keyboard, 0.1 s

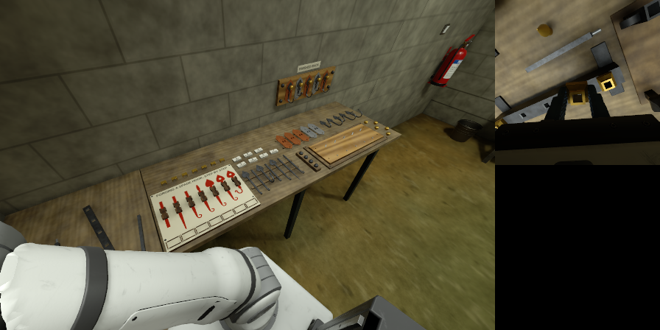R -386 647 -116, 1 100 -8, -15 9 99, 31. Base. Camera 774, 0 70 72, 100 0 0

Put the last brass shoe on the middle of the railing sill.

> d18 f4 s18 i1 q5 x31
